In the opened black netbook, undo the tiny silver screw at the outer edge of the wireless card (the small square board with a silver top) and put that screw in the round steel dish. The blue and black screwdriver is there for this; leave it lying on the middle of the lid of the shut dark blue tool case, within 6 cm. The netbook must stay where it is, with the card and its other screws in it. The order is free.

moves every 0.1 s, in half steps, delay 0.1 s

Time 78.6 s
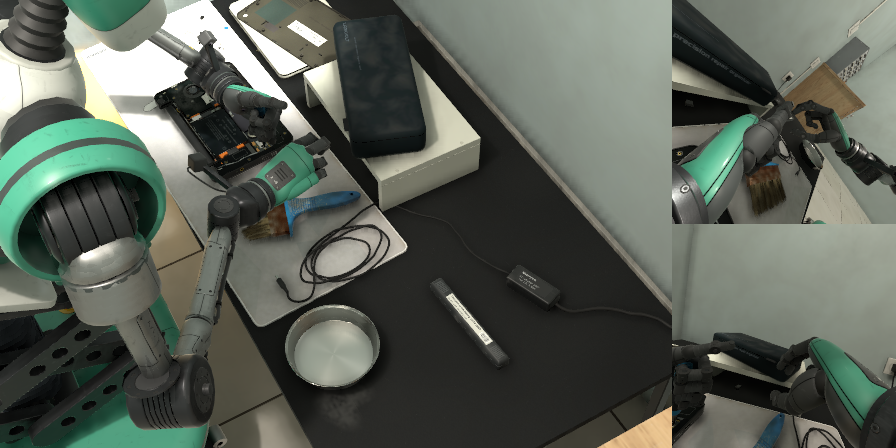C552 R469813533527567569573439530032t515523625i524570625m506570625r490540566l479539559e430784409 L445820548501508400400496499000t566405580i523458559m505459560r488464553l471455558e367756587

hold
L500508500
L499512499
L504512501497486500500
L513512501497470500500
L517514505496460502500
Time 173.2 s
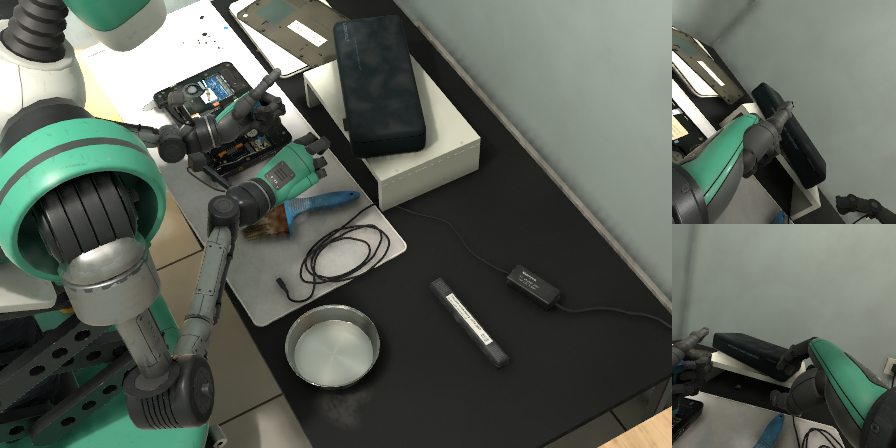C552 R469813533527567569573439530032t515523625i524570625m506570625r490540566l479539559e430784409 L460818559592497460460501408000t567405580i523458560m505459560r488465548l471456557e337778552

L488504484497540497500
L486502485497540497500
L487504488496540499500
L485504489496542499500
L484504485499542499500
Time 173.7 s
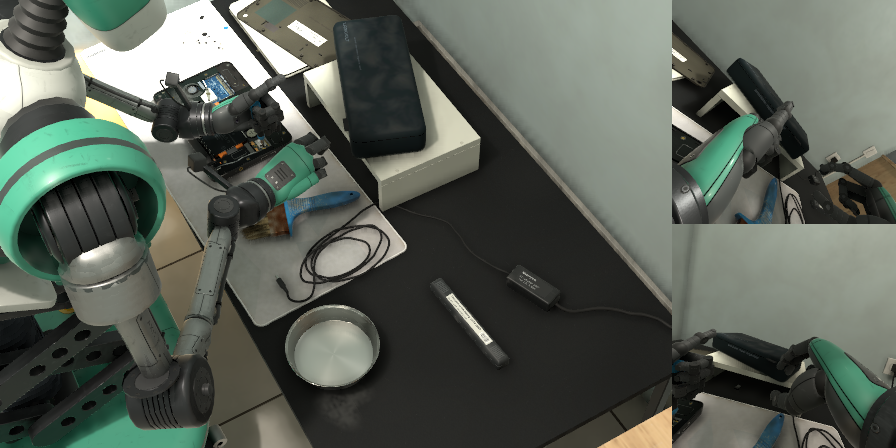C552 R469813533527567569573439530032t515523625i524570625m506570625r490540566l479539559e430784409 L456818555572496430430501428000t567405580i523458560m505459560r488465548l471456557e343769571

L484504488499542499500
L484504491497542500500
L483502492497542500500
L481502491499542499500
L483504492499542499500
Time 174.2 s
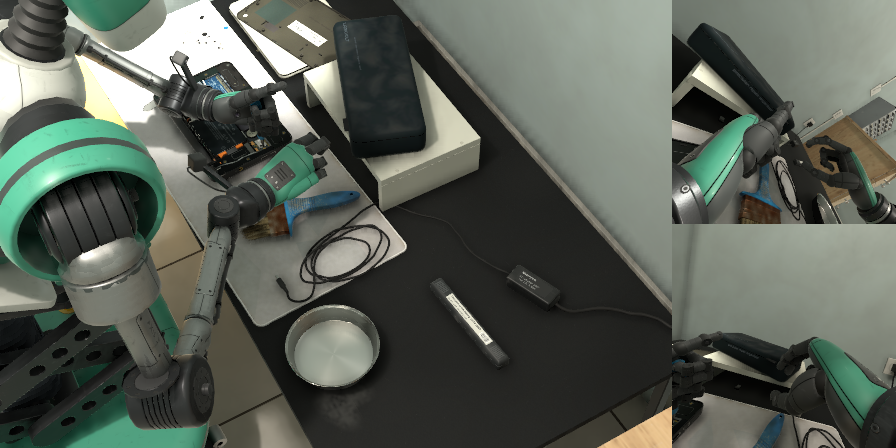C552 R469813533527567569573439530032t515523625i524570625m506570625r490540566l479539559e429784409 L451818551541496409409501459000t567405580i523458560m505459560r488465548l471456557e352763580

L483502495497542500500
L481502497497542500500
L481504497499542499500
L483504498499540499500
L482502500497542500500
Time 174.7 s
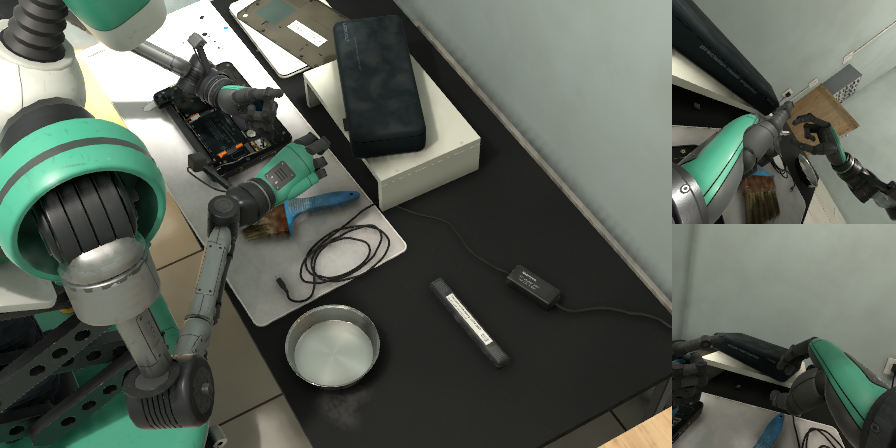C552 R469813533527567569573439530032t515523625i524570625m506570625r490540566l479539559e429784409 L444818550505496400400501495000t567405580i523458560m505459560r488465548l471456557e364763581

L482502502497542500500
L485504502497540500500
L490504502497526500500
L494502500497512500500
hold
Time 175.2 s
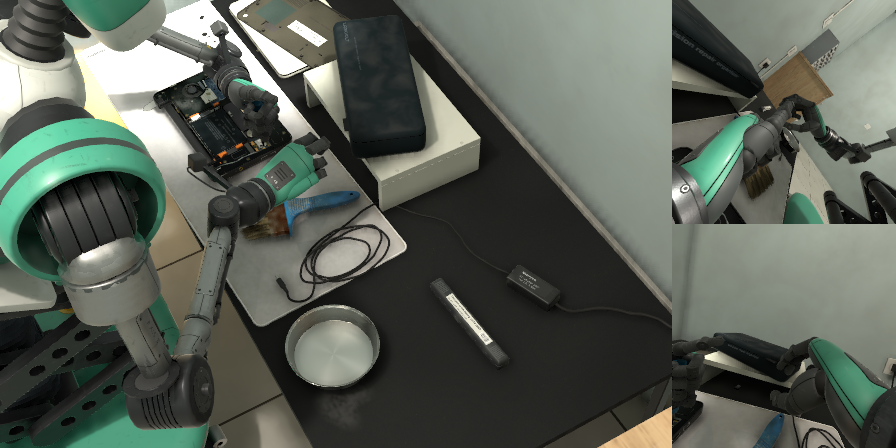C552 R469813533527567569573439530032t515523625i524570625m506570625r490540566l479539559e429784409 L440818551476496403403501524000t567405580i523458560m505459560r488465548l471456557e376764579

hold
L500504497
L500506497
L500508497
L500510497
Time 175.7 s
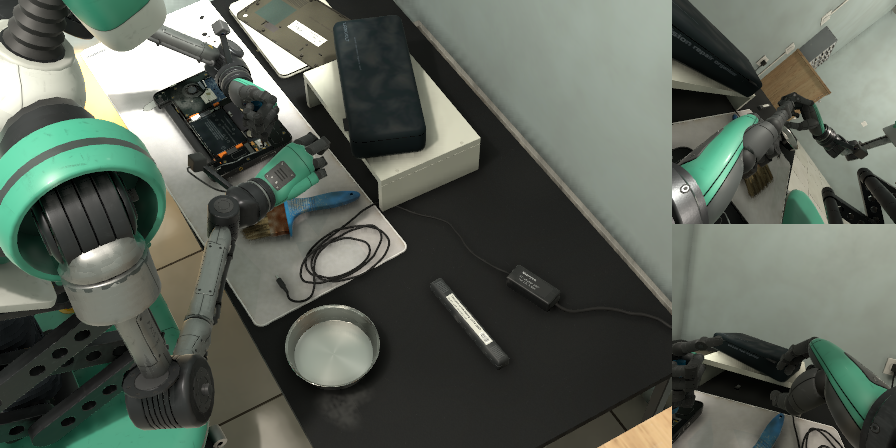C552 R469813533527567569573439530032t515523625i524570625m506570625r490540566l479539559e429784409 L439818551475496403403501525000t567405580i523458560m505459560r488465548l471456557e376764579

L500512497497498500500
L505512497496486502500
L512512495496470502500
L517510496495460503500
L517510499493458502500
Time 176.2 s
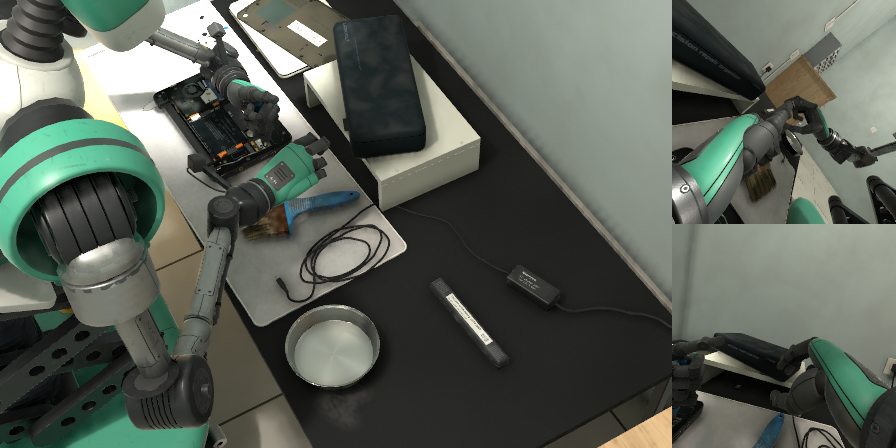C552 R469813533527567569573439530032t515523625i524570625m506570625r490540566l479539559e429784409 L442819550489498401401501511000t567405580i523458560m506459560r488465548l471457557e368763581

L517510499493458502500
L517512499494458500500
L514512502493458499500
L516512506492458500500
L519512506493456502500
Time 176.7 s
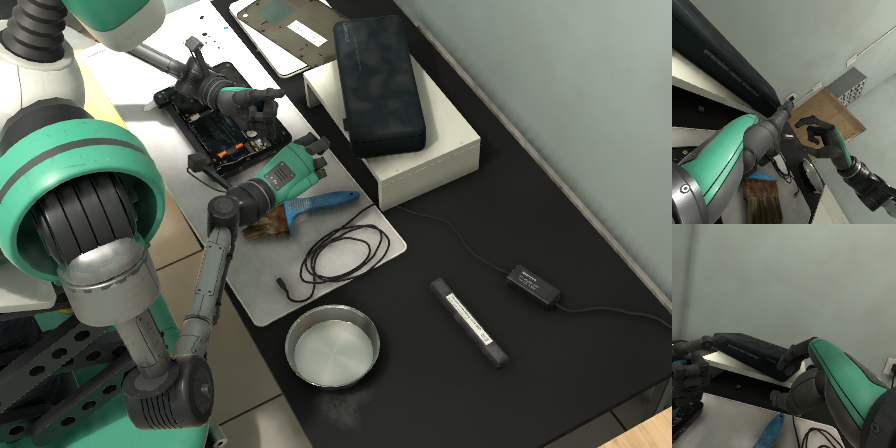C552 R469813533527567569573439530032t515523625i524570625m506570625r490540566l479539559e429784409 L448819550525498403403502475000t567405580i523458560m506459560r488465548l471457557e355763580

L517514505494456500500
L515512508493456499500
L512514508493458499500
L513514509493458499500
L513514512493456499500
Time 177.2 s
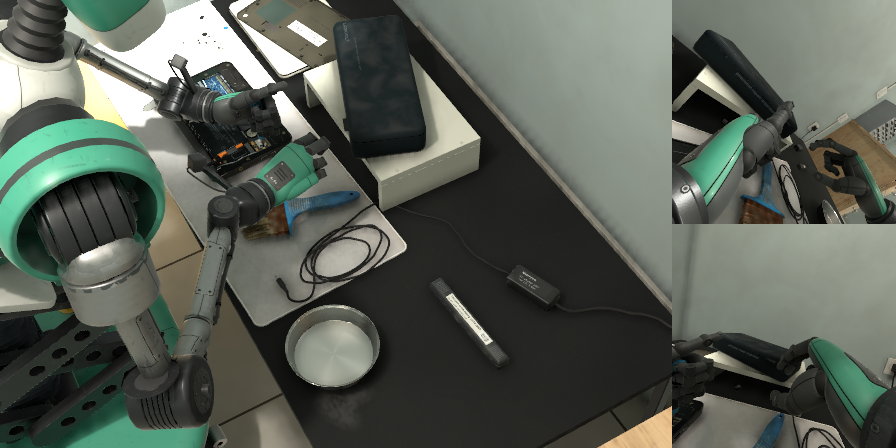C552 R469813533527567569573439530032t515523625i524570625m506570625r490540566l479539559e429784409 L454819553558498419419502442000t567405580i523458560m506459560r488465548l471457557e345767574

L509514514493456496500
L508514512493456496500
L508516512494456497500
L508518515493456499500
L506516514494456497500
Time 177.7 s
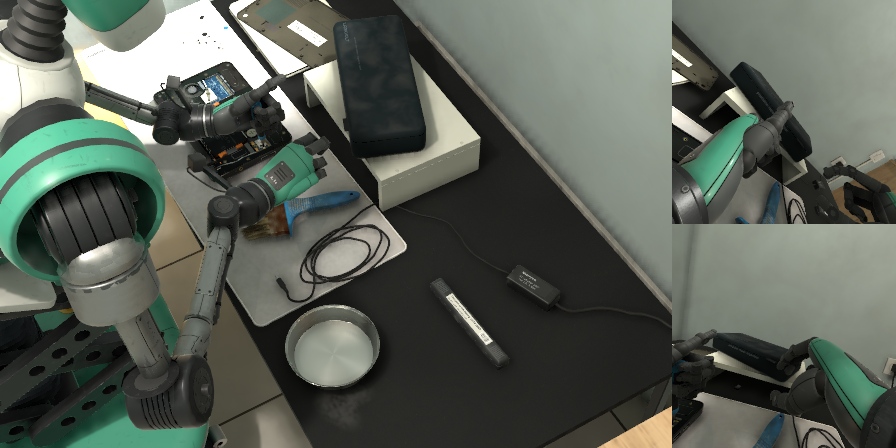C552 R469813533527567569573439530032t515523625i524570625m506570625r490540566l479539559e429784409 L459819557584498445445502416000t567405580i523458560m506459560r488465548l471457557e338776557

L504516517493456496500
L502518518493456496500
L501518517493456496500
L499518516496456496500
L499520516496458496500
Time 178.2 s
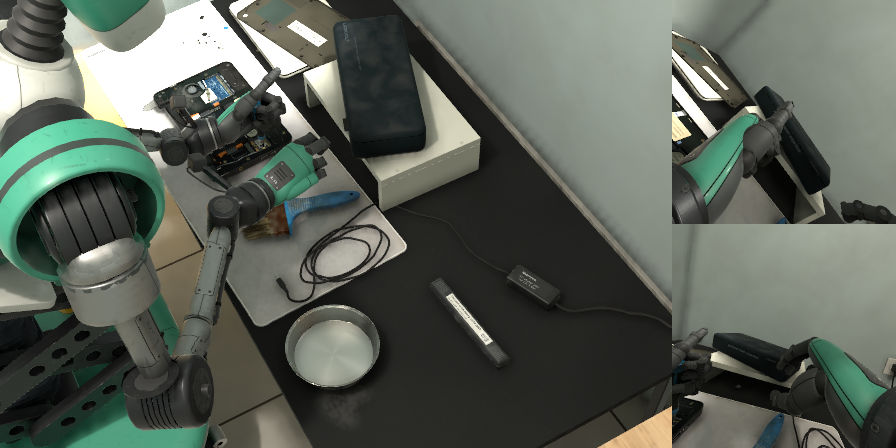C552 R469813533527567569573439530032t515523625i524570625m506570625r490540566l479539559e429784409 L462819563598498480480502402000t567406580i523458560m506459560r488465548l471457557e339784531

L495518512494470495500
hold
hold
hold
hold
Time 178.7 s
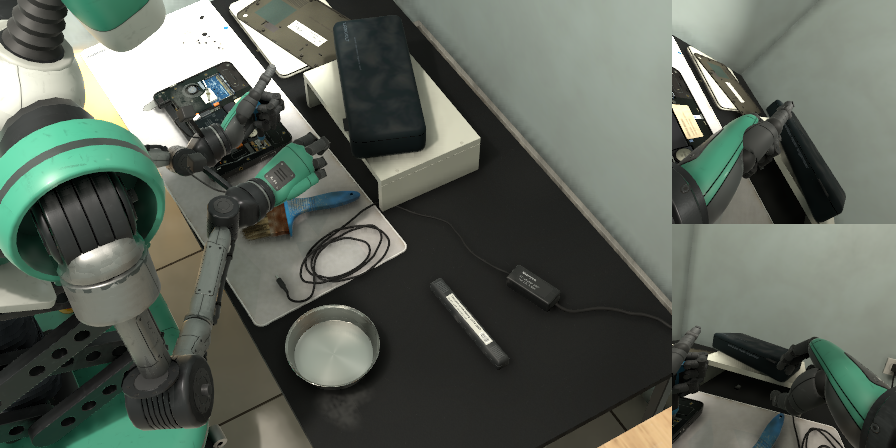C552 R469813533527567569573439530032t515523625i524570625m506570625r490540566l479539559e429784409 L462818565600498495495502400000t567406580i523458560m506459560r488465548l471456557e342785523

L494514492497512495500
L494508486497528495500
L491504484495538493500
L492504485494540495500
L491504484496540496500
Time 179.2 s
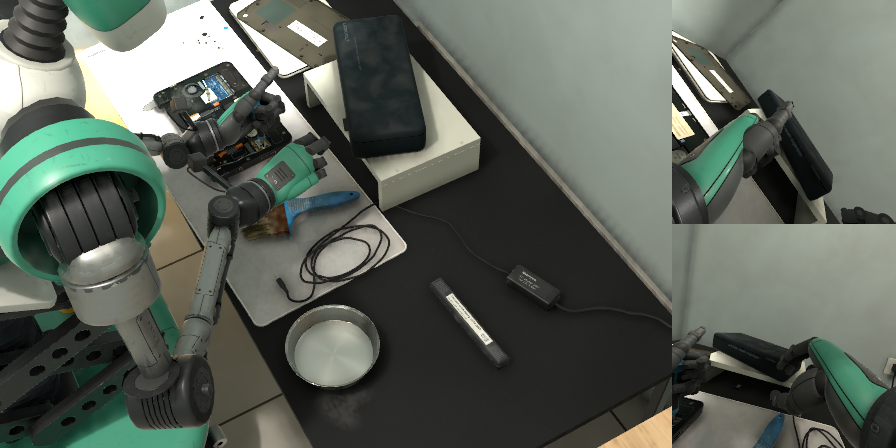C552 R469813533527567569573439530032t515523625i524570625m506570625r490540566l479539559e430784409 L461818561596497471471501404000t567405580i523458560m505459560r488465548l471456557e337781540

L491504484497540497500
L488504484497540497500
L488502484497540497500
L488504484499540499500
L486504485499542499500
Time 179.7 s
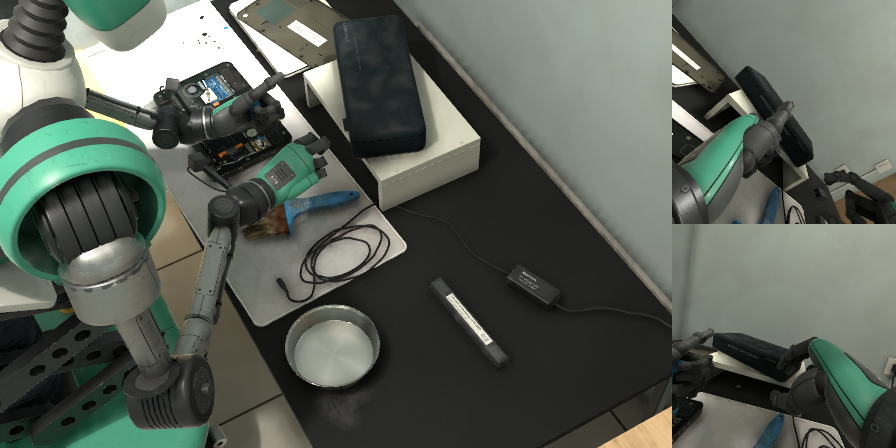C552 R469813533527567569573439530032t515523625i524570625m506570625r490540566l479539559e430784409 L458818556579496439439501421000t567405580i523458560m505459560r488465548l471456557e339772564

L484502488496542499500
L485504489496540499500
L484504488499540499500
L484504491497542500500
L484504491497542500500
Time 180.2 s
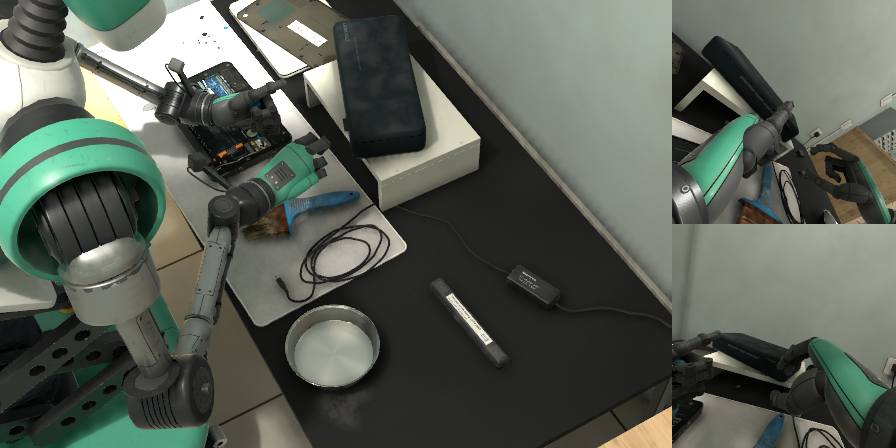C552 R469813533527567569573439530032t515523625i524570625m506570625r490540566l479539559e429784409 L452818552551496414414501449000t567405580i523458560m505459560r488465548l471456557e348765577

L483504492497542500500
L480504493499542499500
L480502495497542497500
L481502497496542499500
L483502498497542500500
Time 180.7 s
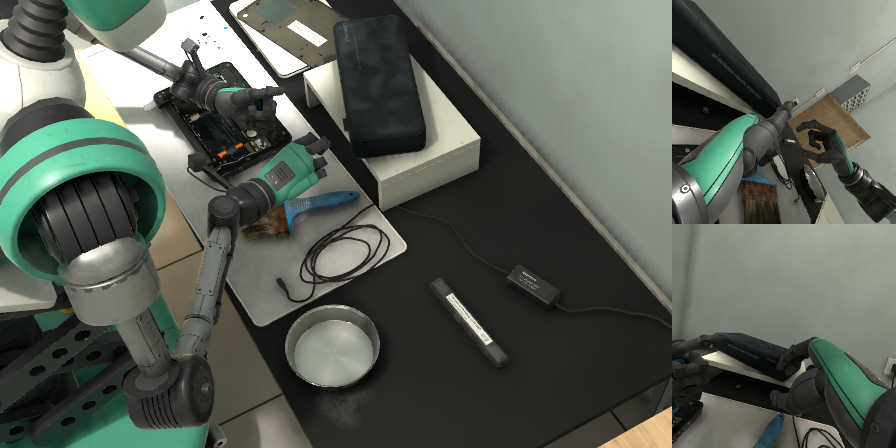C552 R469813533527567569573439530032t515523625i524570625m506570625r490540566l479539559e429784409 L446818550517496401401501483000t567405580i523458560m505459560r488465548l471456557e359763581

L482502500497542500500
L483502498497542500500
L482504500499542499500
L483504501499540499500
L487502502497528500500
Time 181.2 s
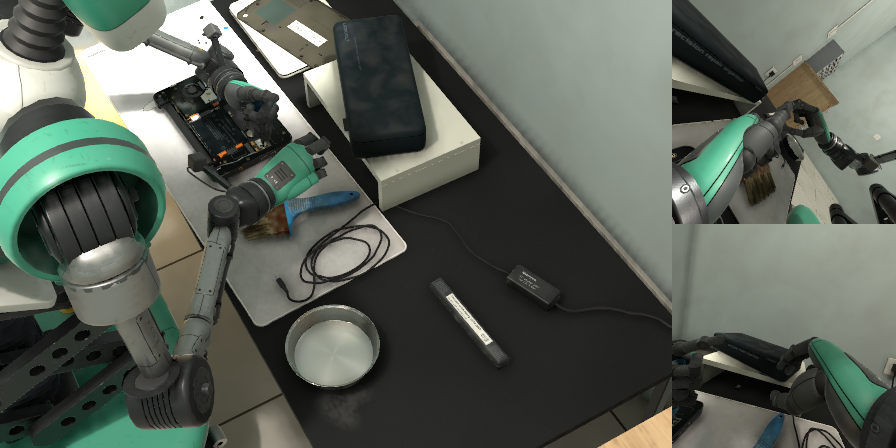C552 R469813533527567569573439530032t515523625i524570625m506570625r490540566l479539559e429784409 L440818551480496402402501520000t567405580i523458560m505459560r488465548l471456557e373764580

hold
hold
hold
hold
L501506499
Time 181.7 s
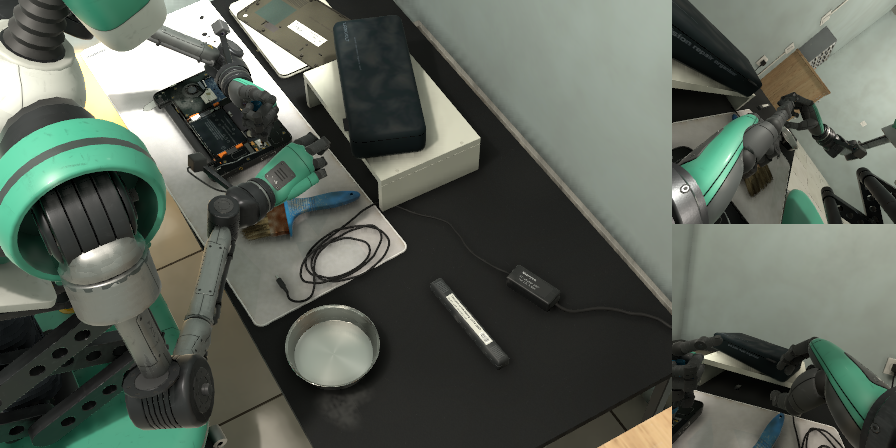C552 R469813533527567569573439530032t515523625i524570625m506570625r490540566l479539559e429784409 L439818551475495403403501525000t567405580i523458560m505459560r488465548l471456557e376764579

L501508499
L500510497
L501512496499498501500
L508510497496484502500
L512510495496470502500
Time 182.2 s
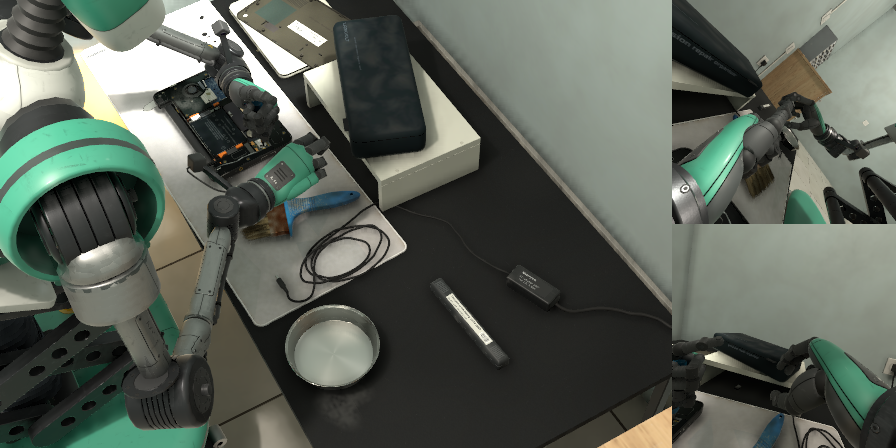C552 R469813533527567569573439530032t515523625i524570625m506570625r490540566l479539559e429784409 L440819551479497402402501521000t567405580i523458560m506459560r488465548l471457557e375764579

L515512495496462502500
L515510498494458500500
L517510499493458502500
L518510500493458502500
L516512501494458500500
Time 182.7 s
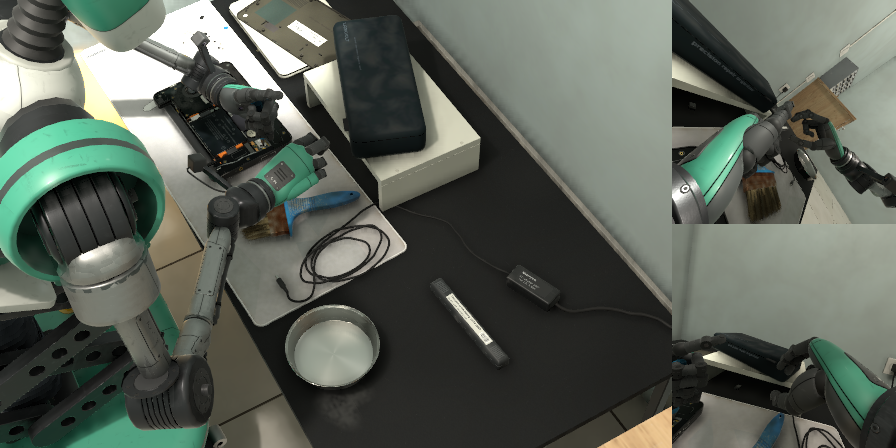C552 R469813533527567569573439530032t515523625i524570625m506570625r490540566l479539559e429784409 L446819550514498401401501486000t567405580i523458560m506459560r488465548l471457557e360763581

L516512503493456499500
L516512506493456499500
L517512508492456500500
L516514509492456500500
L513514509493456499500
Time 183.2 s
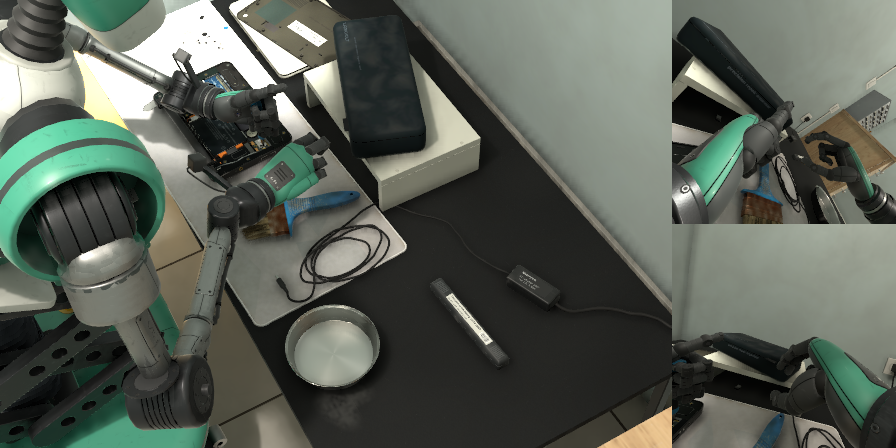C552 R469813533527567569573439530032t515523625i524570625m506570625r490540566l479539559e429784409 L453819552549498413413501451000t567405580i523458560m506459560r488465548l471457557e348765577

L513514509493458499500
L512516511493458499500
L509516511494456497500
L509516511494456497500
L508514515493456496500
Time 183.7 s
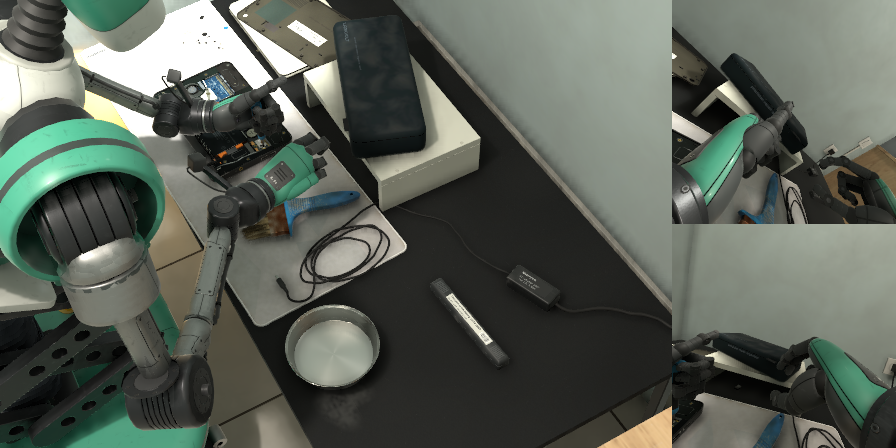C552 R469813533527567569573439530032t515523625i524570625m506570625r490540566l479539559e429784409 L458819555577499437437502423000t567406580i523458560m506459560r488465548l471457557e340772565

L505516515493456496500
L505516515493456496500
L504518517493456496500
L502518518493456496500
L502520515494456497500
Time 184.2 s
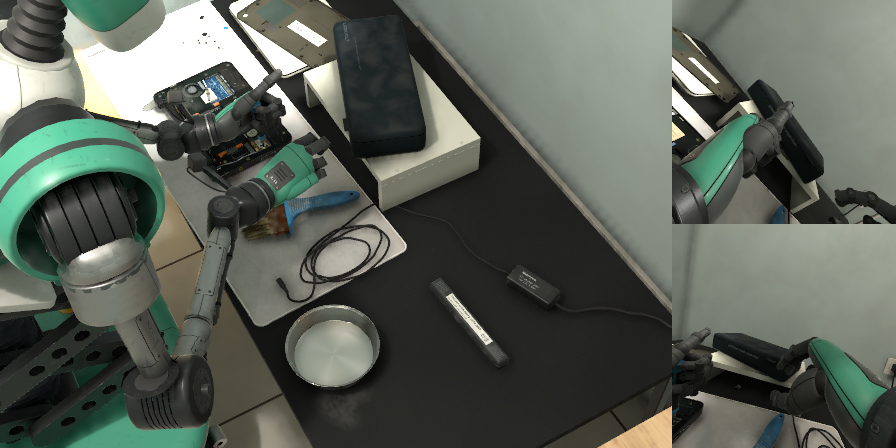C552 R469813533527567569573439530032t515523625i524570625m506570625r490540566l479539559e429784409 L461819561595498469469502405000t567406580i523458560m506459560r488465548l471457557e337781542

L499518516496456496500
L498518517494458495500
L496518513494470495500
hold
L494518500
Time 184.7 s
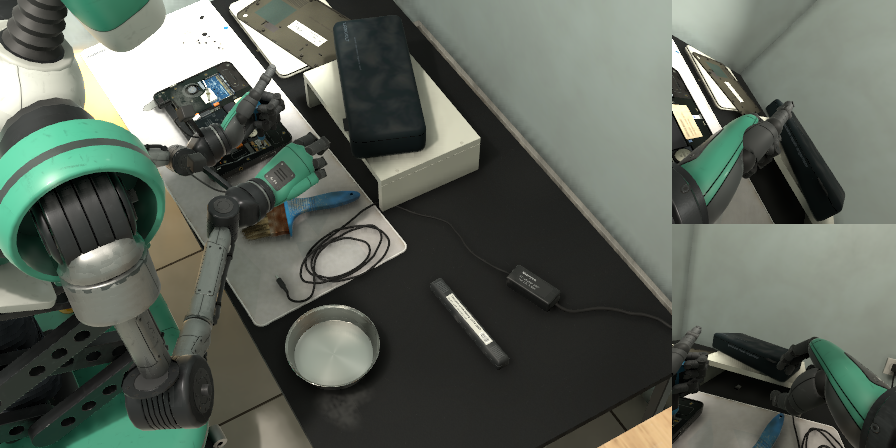C552 R469813533527567569573439530032t515523625i524570625m506570625r490540566l479539559e429784409 L462818565600499495495502400000t567406580i523458560m506459560r488465548l471457557e342785523

hold
hold
L493512493495512493500
L492508488495528493500
L492506482497538495500
L493504483496540496500
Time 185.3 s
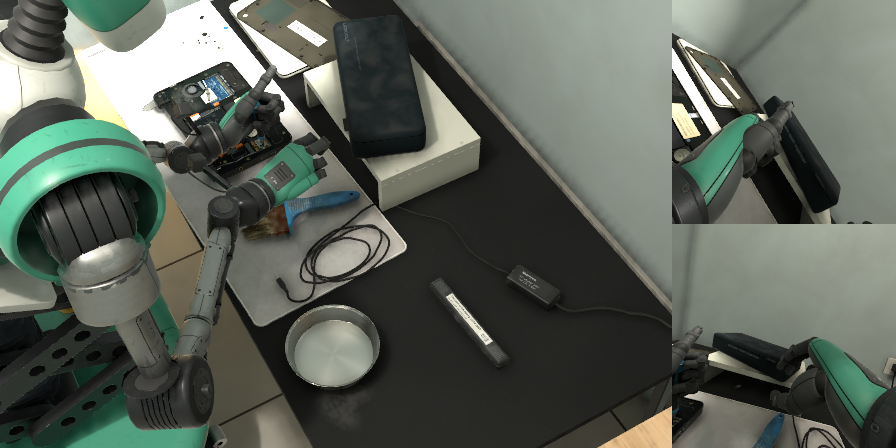C552 R469814533527567569573439530032t515523625i524570625m506570625r490540566l479539559e429784409 L462818563598498482482501402000t567406580i523458560m505459560r488465548l471456557e338783534

L491502484496540496500
L491504484497540497500
L489504485497540497500
L486504485497540497500
L486504485497540497500
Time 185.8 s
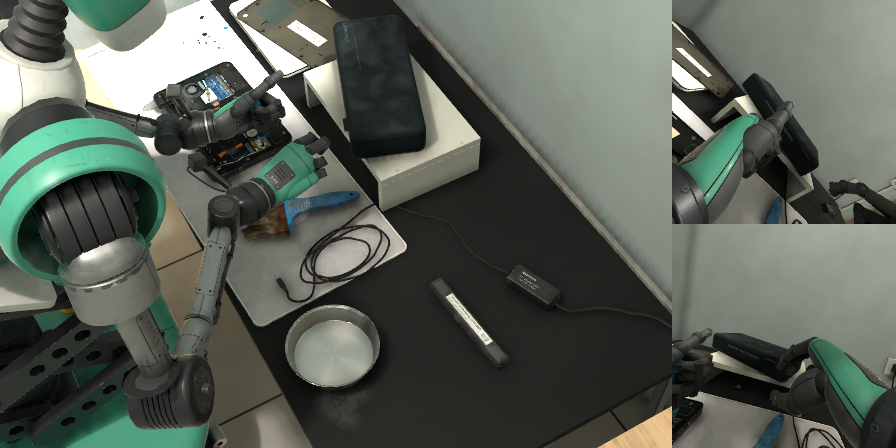C552 R469813533527567569573439530032t515523625i524570625m506570625r490540566l479539559e430784409 L459818557585497448448501415000t567405580i523458560m505459560r488465548l471456557e338774560

L485504487497542497500
L487504488497542500500
L485504487497542500500
L482502490497540497500
L481502491497540497500
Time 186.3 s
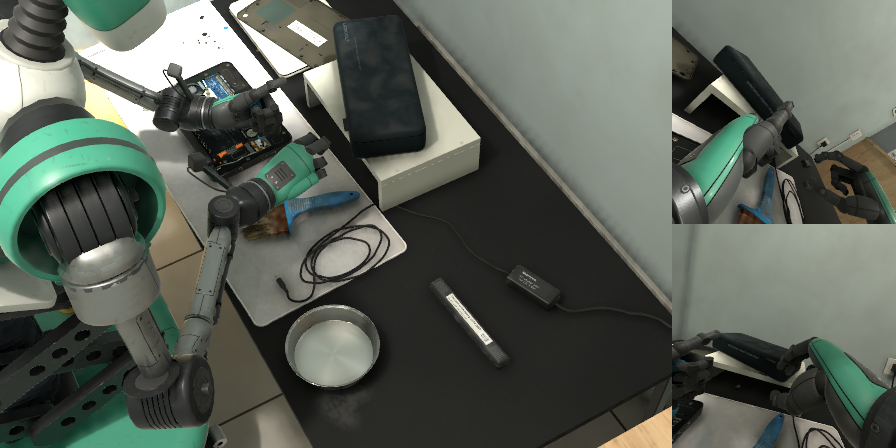C552 R469813533527567569573439530032t515523625i524570625m506570625r490540566l479539559e429784409 L454818553560496420420501440000t567405580i523458560m505459560r488465548l471456557e346766575

L484504491497542500500
L485502492497542500500
L483502495497542500500
L481504494499542499500
L481502494499542499500
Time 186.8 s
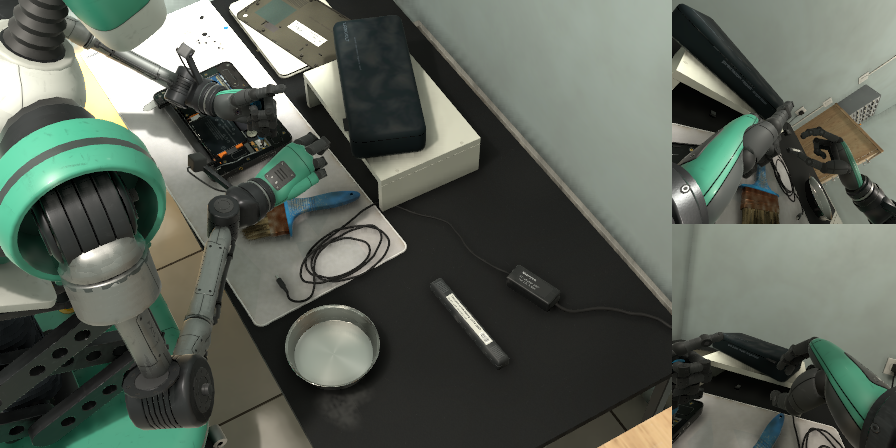C552 R469813533527567569573439530032t515523625i524570625m506570625r490540566l479539559e429784409 L448818551527496404404500472000t567405580i523458560m505459560r488465548l471456557e356763581

L480502495499542499500
L483502501497542500500
L483502501497542500500
L483502501497542500500
L483504501499540499500
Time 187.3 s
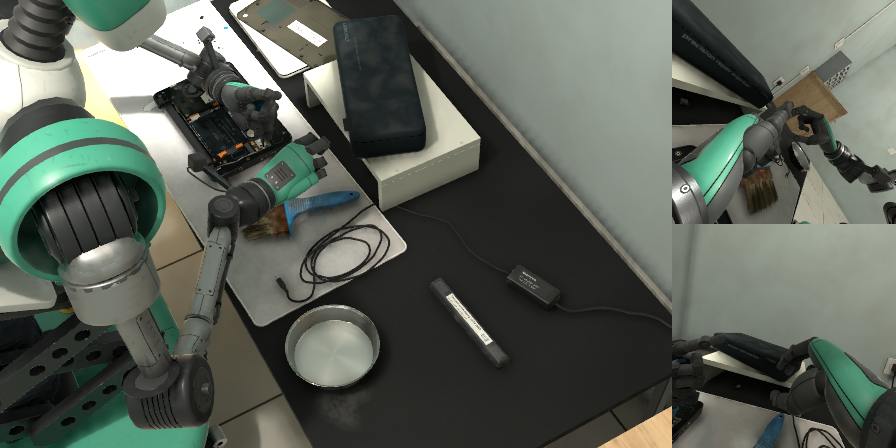C552 R469813533527567569573439530032t515523625i524570625m506570625r490540566l479539559e429784409 L442818551491495401400501509000t567405580i523458560m505459560r488465548l471456557e370764580

L487502499499528499500
hold
L499502499
hold
hold
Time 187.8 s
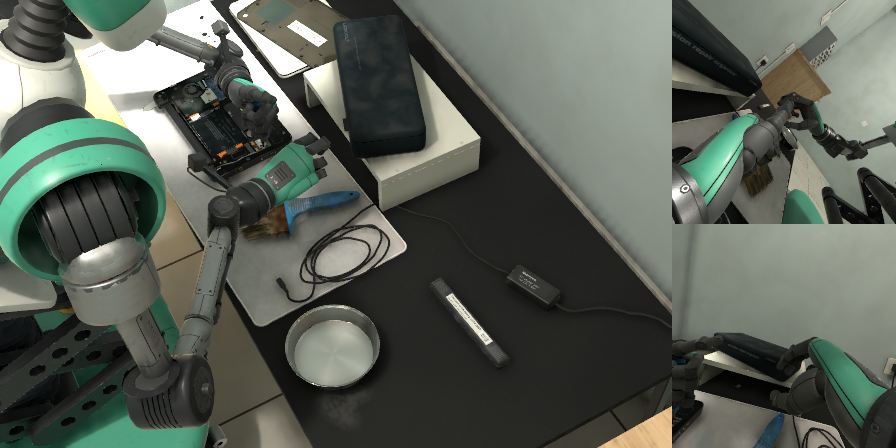C552 R469814533527567569573439530032t515523625i524570625m506570625r490540566l479539559e429784409 L439818551475496403403501525000t567405580i523458560m505459560r488465548l471456557e376764579

L500506497
L500508497
L500510497
L501510499496498502500
L507512498496484502500
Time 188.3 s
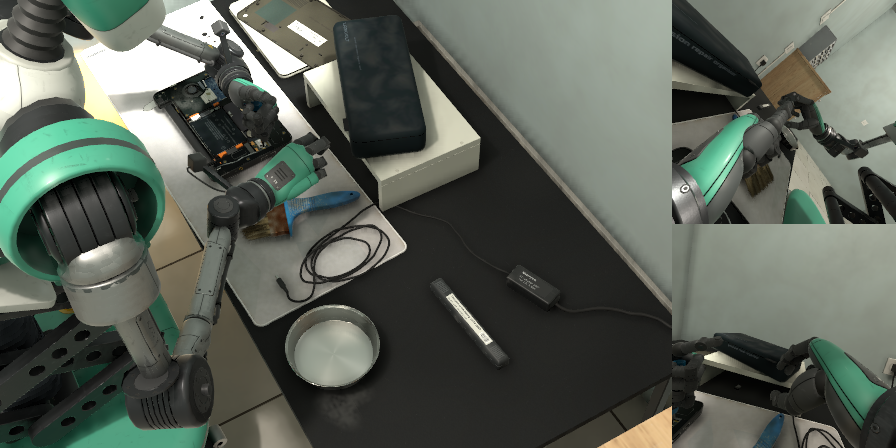C552 R469813533527567569573439530032t515523625i524570625m506570625r490540566l479539559e429784409 L439819551475497403403501525000t567405580i523458560m506459560r488465548l471456557e376764579

L512512495496470502500
L515510495495462503500l500499498
L518510498493458502500
L518510500493458502500
L517510502493458502500
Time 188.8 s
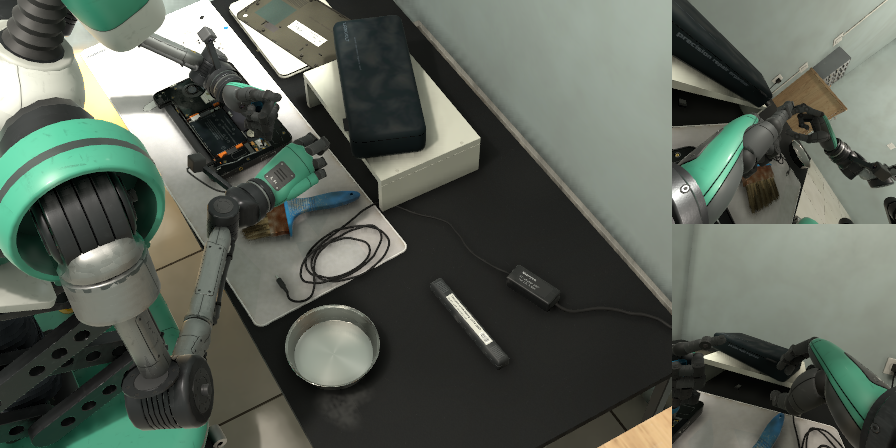C552 R469813533527567569573439530032t515523625i524570625m506570625r490540566l479539559e429784409 L444819550503498400400501497000t567405580i523458560m506459560r488465548l471457557e362763581

L514512502493458499500
L516512503493456499500
L517512505494456500500
L516514506494456500500
L515512508493456499500
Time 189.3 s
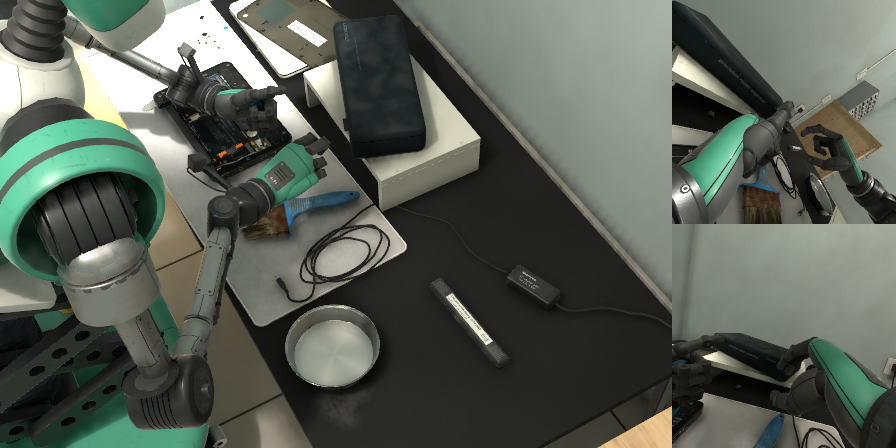C552 R469813533527567569573439530032t515523625i524570625m506570625r490540566l479539559e429784409 L451819551539498408408502461000t567405580i523458560m506459560r488465548l471457557e350765578

L513514509493456499500
L513514509493458499500
L512514511493458499500
L512516513493456499500
L511516515493456499500
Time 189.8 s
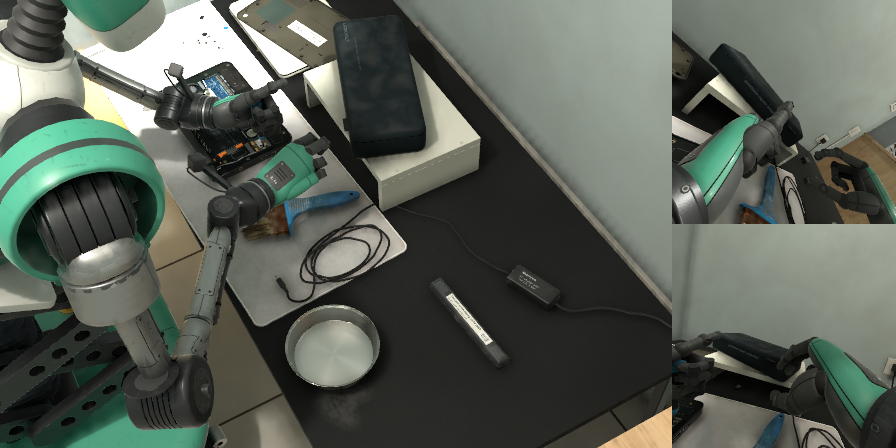C552 R469813533527567569573439530032t515523625i524570625m506570625r490540566l479539559e429784409 L456819554570498428428502430000t567405580i523458560m506459560r488465548l471457557e341770568

L508516512494456497500
L505516515493456496500
L504516517493456496500
L504516517493456496500
L504520517494456497500
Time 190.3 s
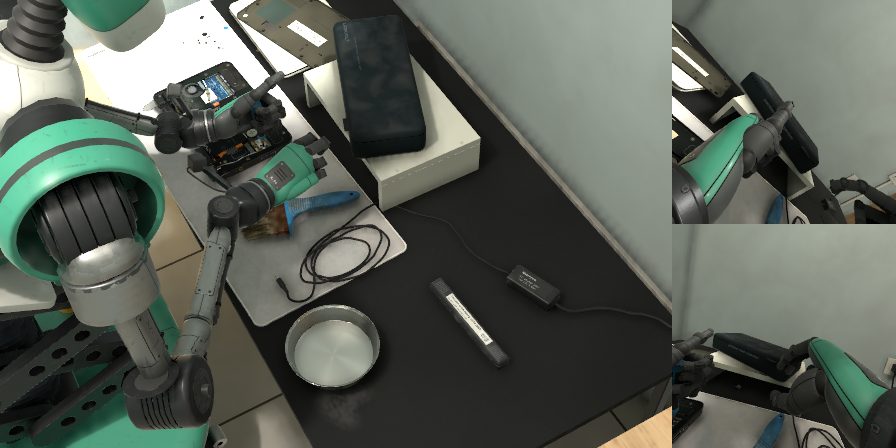C552 R469813533527567569573439530032t515523625i524570625m506570625r490540566l479539559e429784409 L460819559591498458458502409000t567406580i523458560m506459560r488465548l471457557e337780546

L499518516496456496500
L499518516496456496500
L497518519494456495500
L495520512494470495500
hold
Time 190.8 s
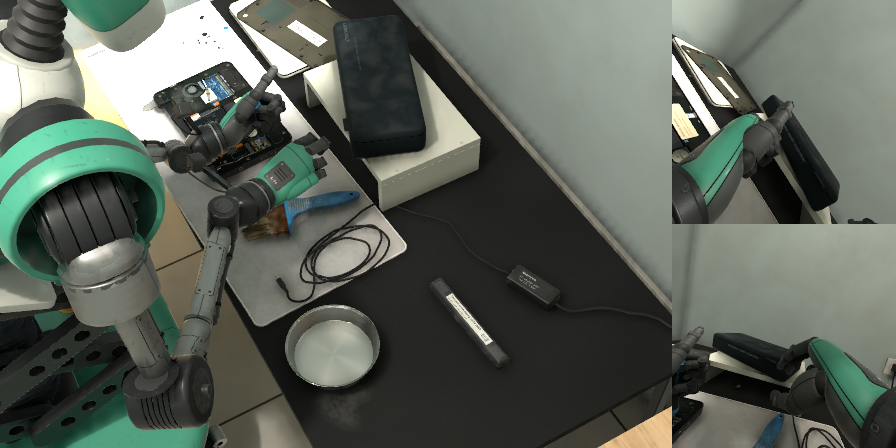C552 R469813533527567569573439530032t515523625i524570625m506570625r490540566l479539559e429784409 L462818565600498493493502400000t567406580i523458560m506459560r488465548l471457557e342785523

hold
L493518502
L493514496494512495500
L492508488495528493500
L492506482497538495500
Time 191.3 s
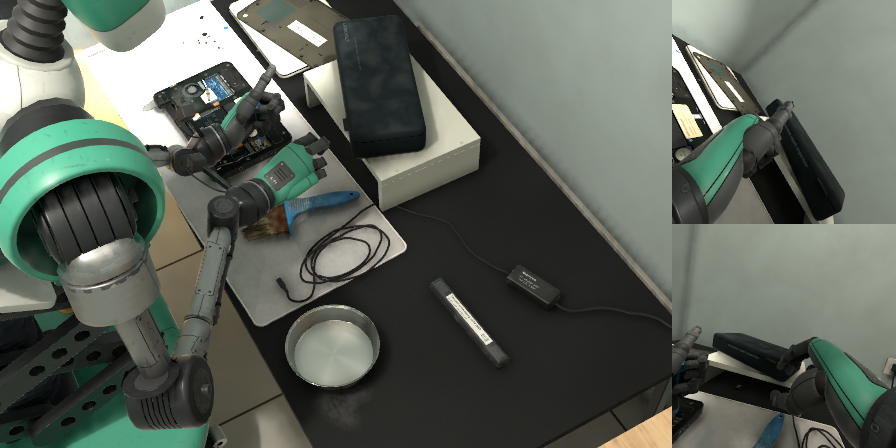C552 R469813533527567569573439530032t515523625i524570625m506570625r490540566l479539559e429784409 L462818564599498489489501401000t567406580i523458560m506459560r488465548l471456557e340784529

L489504482497540495500
L491504484496540496500l500500499
L491504484497540497500
L488504484497540497500
L486504485497540497500
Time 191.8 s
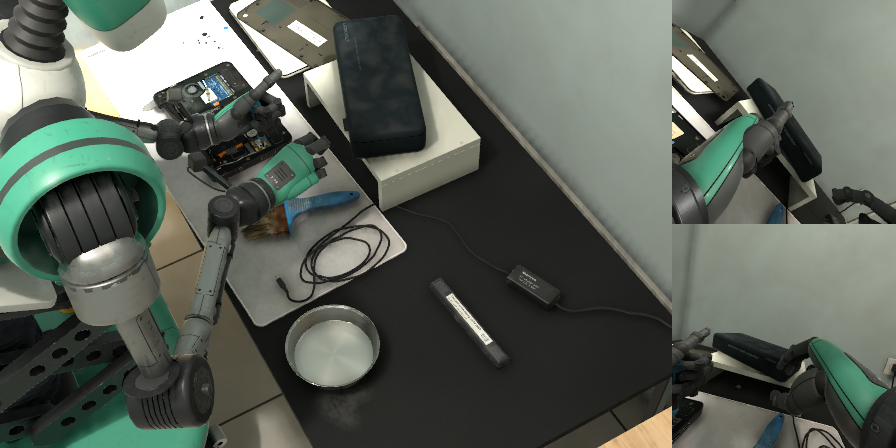C552 R469813533527567569573439530032t515523625i524570625m506570625r490540566l479539559e430784409 L459818558589497454454501411000t567405580i523458560m505459560r488465548l471457557e337777555

L485504487497540497500
L488504487497540500500
L487504488497542500500
L485504487497542500500
L484504488497542500500
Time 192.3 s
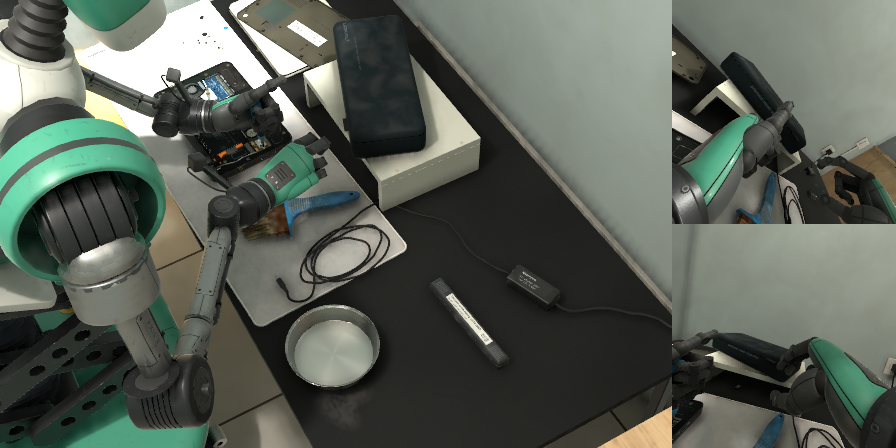C552 R469813533527567569573439530032t515523625i524570625m506570625r490540566l479539559e429784409 L455818554566496425425501434000t567405580i523458560m505459560r488465548l471457557e344768573

L481504491497542497500
L480504493497542497500
L483504492497542500500
L484502494497542500500
L484502497497540500500
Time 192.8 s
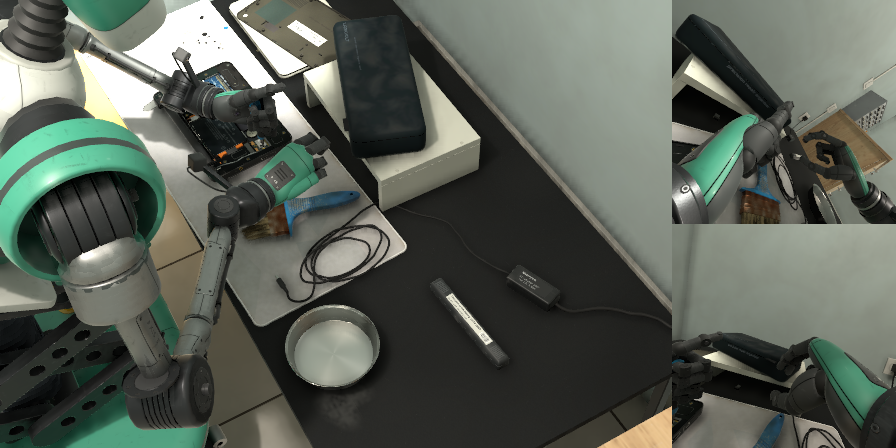C552 R469813533527567569573439530032t515523625i524570625m506570625r490540566l479539559e429784409 L449818551534496406406501466000t567405580i523458560m505459560r488465548l471457557e354764580

L484502497497540500500
L480504495499542499500
L480502498499542499500
L483502501497542500500
L483502501497542500500
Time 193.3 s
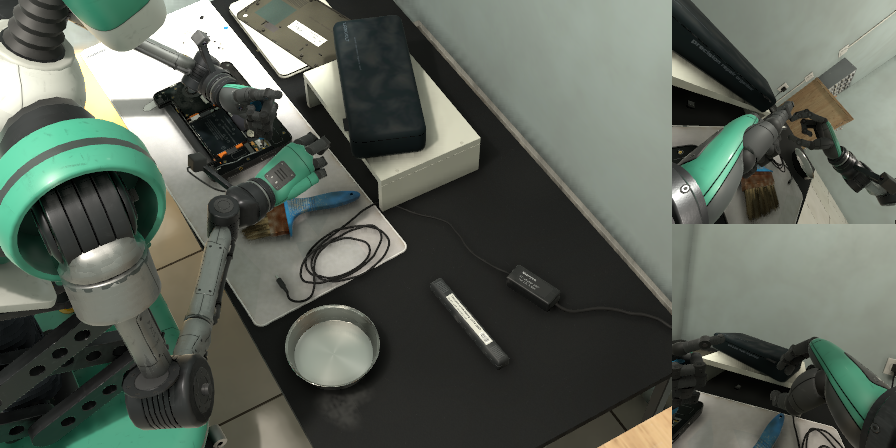C552 R469813533527567569573439530032t515523625i524570625m506570625r490540566l479539559e429784409 L443818550498496400400501502000t567405580i523458560m505459560r488465548l471457557e367764581

L483502501499540499500
L486502501499528499500
L494502500
hold
hold
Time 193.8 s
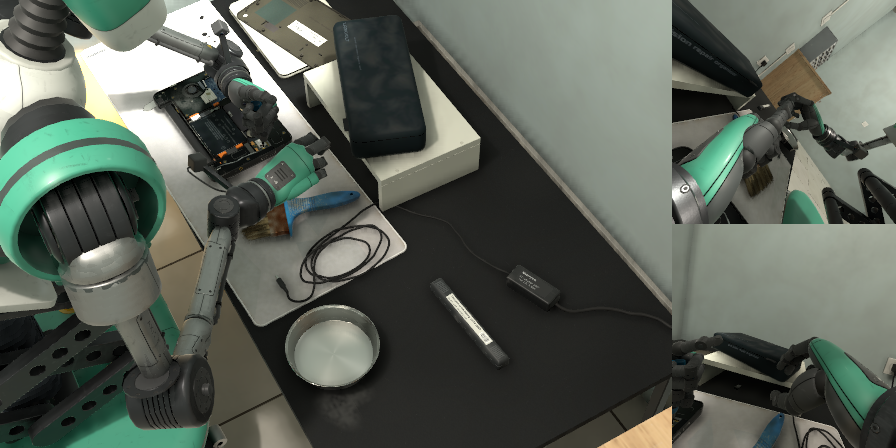C552 R469814533527567569573439530032t515523625i524570625m506570625r490540566l479539559e429784409 L439818551475496403403501525000t567405580i523458560m505459560r488465548l471457557e376764579

L501504499
L501508499
L500510497
L500512497
L503510500496492502500
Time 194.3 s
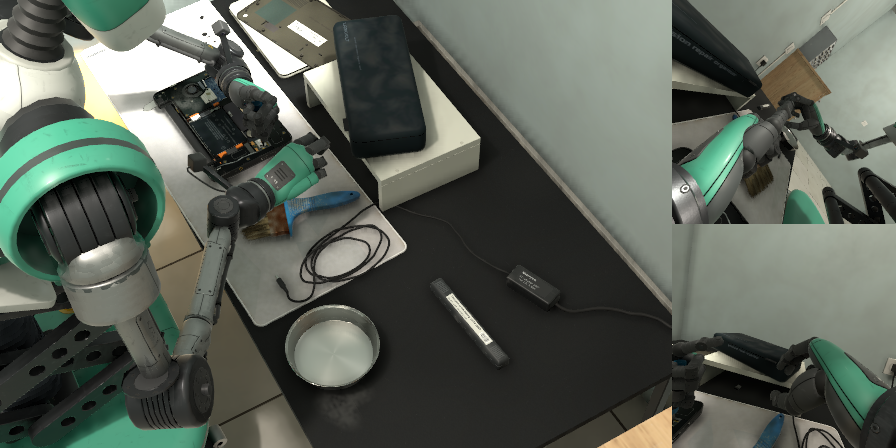C552 R469813533527567569573439530032t515523625i524570625m506570625r490540566l479539559e429784409 L439818551475497403403501525000t567405580i523458560m506459560r488465548l471457557e376764578

L508512497496478502500
L515512495496464502500
L517510499493458502500
L517510499493458502500
L518510500493458502500
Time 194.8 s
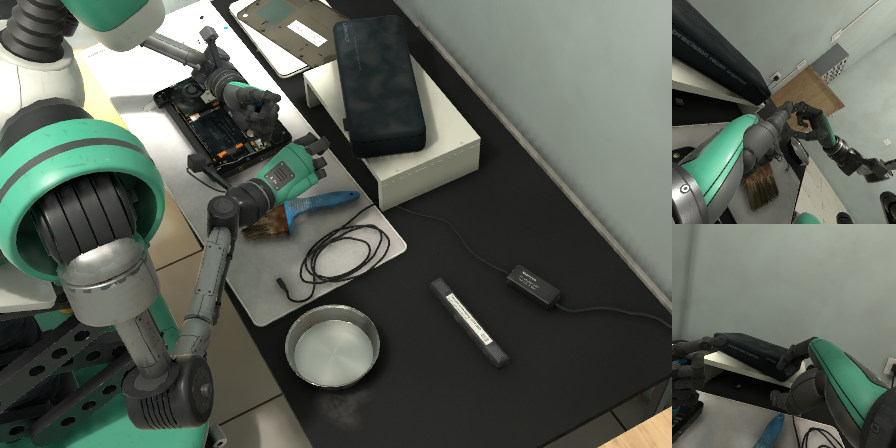C552 R469813533527567569573439530032t515523625i524570625m506570625r490540566l479539559e429784409 L444819550500497400400501500000t567405580i523458560m506459560r488465548l471457557e363764581

L516512501494458500500
L516512503494458500500
L514512505493458499500
L516512506493456499500
L515512508493456499500
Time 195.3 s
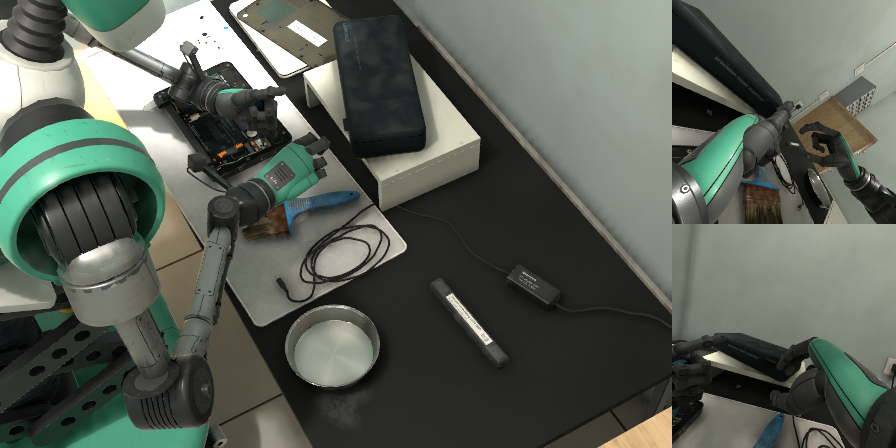C552 R469813533527567569573439530032t515523625i524570625m506570625r490540566l479539559e429784409 L450819551535498406407502465000t567405580i523458560m506459560r488465548l471457557e351765578

L513514509493456499500
L513514509493456499500
L512514511493456499500
L513514512493456499500
L512516513493456499500
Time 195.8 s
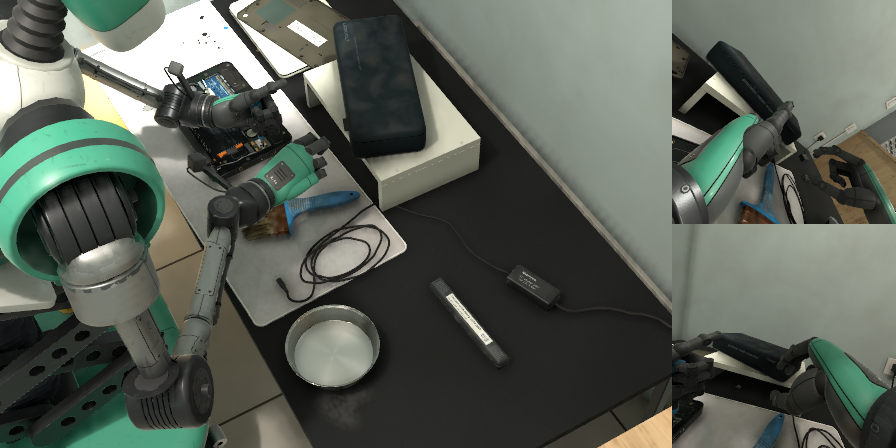C552 R469813533527567569573439530032t515523625i524570625m506570625r490540566l479539559e429784409 L456819554567498426426502433000t567405580i523458560m506459560r488465548l471457557e342770569

L509516514493456499500
L506516514494456497500
L505516515493456496500
L504516517493456496500
L504518517494456497500
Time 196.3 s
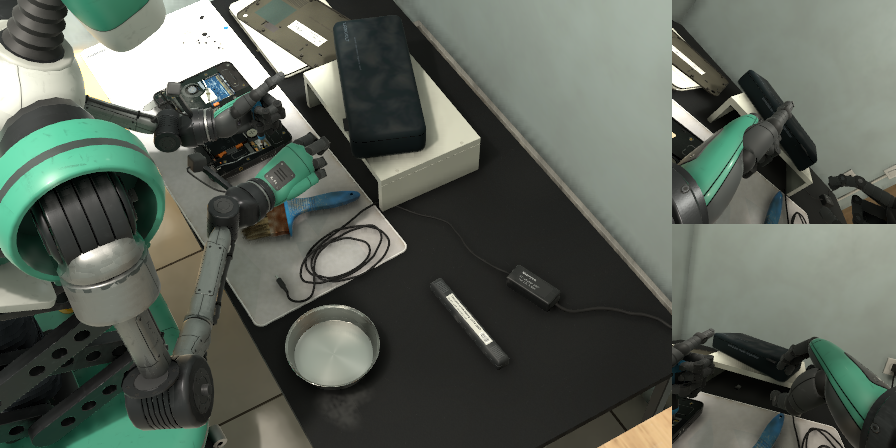C552 R469813533527567569573439530032t515523625i524570625m506570625r490540566l479539559e429784409 L460819558589498455455502411000t567405580i523458560m506459560r488465548l471457557e337779548

L504518517494456497500
L498518517494456495500
L497518519494456495500
L496520513496464496500
L496520507496478496500
